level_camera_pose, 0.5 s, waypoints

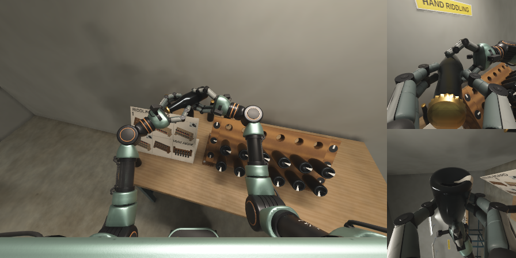R 7 392 477, -90 -4 44, -3 100 2, 47, tips 0 -32 145, 12 32 147, -12 33 147. L -42 392 440, 78 -10 62, 63 23 -74, 44, tips 0 30 145, 12 -31 147, -12 -31 147. Base. Head 0 52. Camera 862, 0 78 62, 100 0 0
R502598369410496544497600502047t500500500i500500500m500500500 L490598360578490562563523426044t500500500i500500500m500500500 B500500500 E500500

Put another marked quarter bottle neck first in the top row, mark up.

R512600374410498544505599514032t500533486i500473491m500472491 L474602350579501562559528424073t500516500i500485500m500486500 E499500
